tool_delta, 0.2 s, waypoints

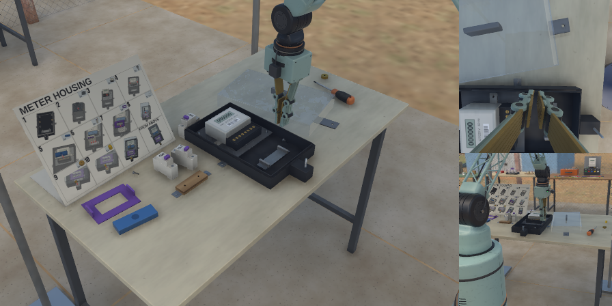R 172 874 1280, 0 100 0, 65 0 -76, 9. Camera 966, 0 62 78, 100 0 0

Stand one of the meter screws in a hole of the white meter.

R499502500500500531501
